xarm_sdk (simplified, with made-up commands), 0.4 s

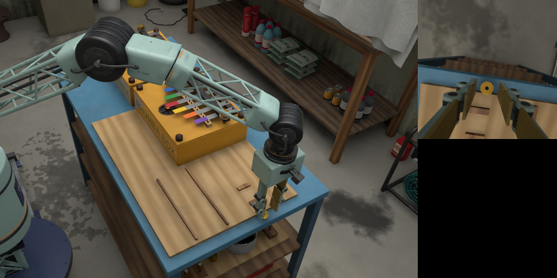R 791 -651 64, 0 1 -100, -100 -2 0, 45. Base. Camera 206 -1215 1072, 39 62 -68, 86 -51 3
arm.set_servo_cartesian([791.2, -650.7, 64.1, 179.9, 0.7, -88.8])
arm.set_gripper_position(219)
base.move(0.0, 0.0, 0.0)

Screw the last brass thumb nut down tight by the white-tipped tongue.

arm.set_servo_cartesian([791.0, -650.9, 61.4, 179.9, 0.2, -88.6])
base.move(0.0, 0.1, 0.0)
